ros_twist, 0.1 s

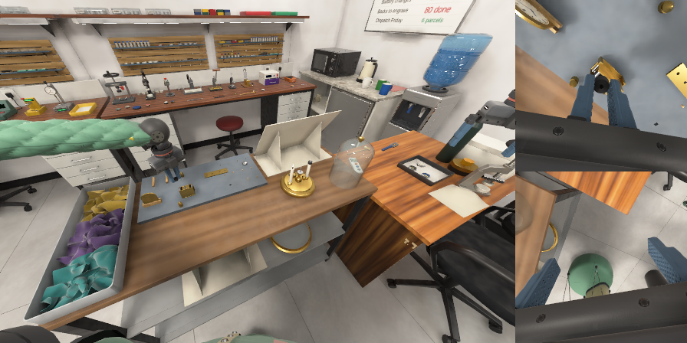R 618 -624 321, 1 0 -100, -40 -91 0, 110. L 632 377 120, 0 0 -100, 84 -54 0, 18. Base. Head 4 41. Camera 144 4 603, 75 5 -66, 7 -100 0

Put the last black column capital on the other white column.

right_twist: {linear: {x: -0.004, y: -0.002, z: 0.001}, angular: {x: 0.00, y: 0.00, z: 0.00}}
right_gripper: {position: 0.110}
left_twist: {linear: {x: 0.032, y: -0.226, z: 0.031}, angular: {x: 0.06, y: 0.01, z: 0.18}}
left_gripper: {position: 0.010}
cmd_vel: {linear: {x: 0.000, y: 0.000}, angular: {z: 0.00}}
head: {pan: 0.00, tilt: 0.00}
